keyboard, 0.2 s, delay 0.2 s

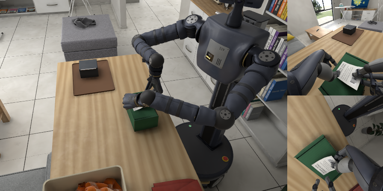R 32 806 874, -55 69 -47, 65 71 29, 0, tips 15 41 124, 24 52 125, 6 52 126, -10 43 56, -22 42 51. L -30 798 831, 15 87 48, 95 0 -30, 8, tips 15 -30 124, 15 -63 125, 6 -44 75, -10 -40 66, -22 -39 59. Base. Camera 927, 2 67 74, 100 -3 0

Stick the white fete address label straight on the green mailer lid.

L> d3 f6 w7
